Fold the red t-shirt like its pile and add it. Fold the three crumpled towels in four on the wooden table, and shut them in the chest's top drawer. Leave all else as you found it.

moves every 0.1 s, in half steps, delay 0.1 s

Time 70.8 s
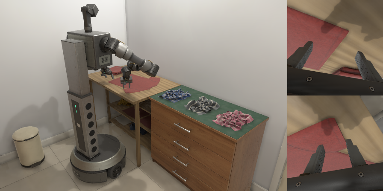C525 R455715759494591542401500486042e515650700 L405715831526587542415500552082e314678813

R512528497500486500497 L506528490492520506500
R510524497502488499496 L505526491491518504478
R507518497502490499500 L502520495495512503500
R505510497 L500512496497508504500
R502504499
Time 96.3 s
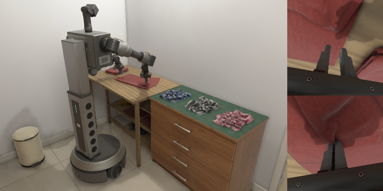C525 R505722814508594533403500524003e510638734 L435714865524593529423500564020e364682803

R503502505
hold
hold
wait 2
R500500500501500502510
R500500500501500502515
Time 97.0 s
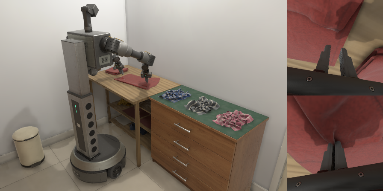C525 R506723816508594533403500524003e509638735 L435714865524593529423500564020e364682803

hold
R500500500500500500511
hold
hold
hold
R501474502502502499500 L508484507498500501503
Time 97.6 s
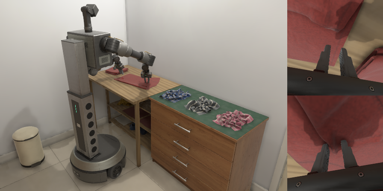C525 R506723816508594533403499524026e509638735 L435714865524593529423500564020e364682803

R505446506502508499504 L514468515496500502507
R517428516504514498500 L521458521496500502500
R524430526504516498500e509460518 L523458520495500504507
R541436543505520497500 L522460523495500504500
R548448554505522497500 L519468522495500504500
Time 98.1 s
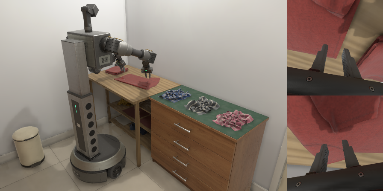C525 R510709820512593535406500533030e512632736 L439706869522594526423500564030e371678806

R548464553505520497500 L514480515
R539478543504514498503 L509488509498500501500
R522490523
R507496510502502499500 L501496502
R500500500
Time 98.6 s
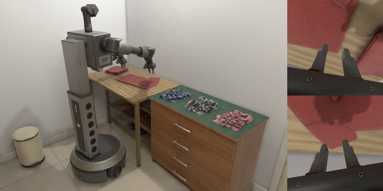C525 R519702830518592536411500545033e508626745 L442702872520595524423500564030e377674810

hold
hold
hold
B504500500
B517500500
B533500500
